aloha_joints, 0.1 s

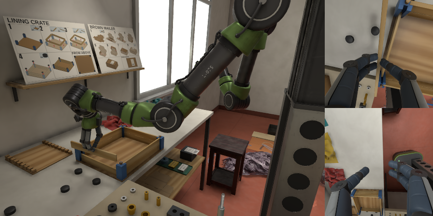R joints 50 4 135 30 -102 153, 376 -474 288, 8 -1 -100, -99 11 -8, 44, tips 0 -31 146, 12 30 146, -12 30 146. L joints 7 29 71 36 -103 88, 639 236 126, 1 8 -100, -4 -100 -8, 1, tips 0 10 144, 12 -9 146, -12 -9 146. Torso joints 679. Base. Camera 76 832 553, 37 -88 -31, -92 -39 2
[0.122, 0.513, 1.236, 0.626, -1.800, 1.539, 0.01, 0.000, 0.010, 0.144, 0.012, -0.009, 0.146, -0.012, -0.009, 0.146, 0.870, 0.077, 2.359, 0.523, -1.779, 2.665, 0.35, 0.000, -0.031, 0.146, 0.012, 0.030, 0.146, -0.012, 0.030, 0.146, 0.679, 0.000, 0.000, 0.000]

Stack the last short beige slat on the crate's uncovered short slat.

[0.063, 0.517, 1.217, 0.616, -1.819, 1.495, 0.00, 0.000, -0.014, 0.131, 0.012, 0.014, 0.133, -0.012, 0.014, 0.133, 0.870, 0.077, 2.359, 0.524, -1.780, 2.665, 0.35, 0.000, -0.031, 0.146, 0.012, 0.030, 0.147, -0.012, 0.030, 0.147, 0.679, 0.000, 0.000, 0.000]
